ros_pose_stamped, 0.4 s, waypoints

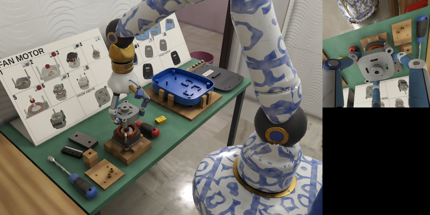R 485 -5 155, 0 0 -100, 87 49 0, 75, tips 0 -47 147, 39 22 146, -39 22 146. Base. Camera 81 585 682, 35 -73 -58, -90 -44 1
pose: {position: {x: 0.4851, y: -0.0046, z: 0.1547}, orientation: {x: 0.503, y: 0.864, z: 0.001, w: 0.000}}
gripper: {position: 0.0754}
thumb: {thumb_x: 0.0000, thumb_y: -0.0473, thumb_z: 0.1467}
index: {index_x: 0.0391, index_y: 0.0224, index_z: 0.1464}
middle: {middle_x: -0.0387, middle_y: 0.0224, middle_z: 0.1464}
base: {forward: 0.0000, left: 0.0000, turn_left: 0.000}

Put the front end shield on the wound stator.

pose: {position: {x: 0.4848, y: -0.0047, z: 0.1444}, orientation: {x: 0.503, y: 0.864, z: 0.001, w: 0.001}}
gripper: {position: 0.0606}
thumb: {thumb_x: 0.0000, thumb_y: -0.0319, thumb_z: 0.1439}
index: {index_x: 0.0199, index_y: 0.0097, index_z: 0.1414}
middle: {middle_x: -0.0196, middle_y: 0.0098, middle_z: 0.1414}
base: {forward: -0.0001, left: 0.0000, turn_left: 0.000}
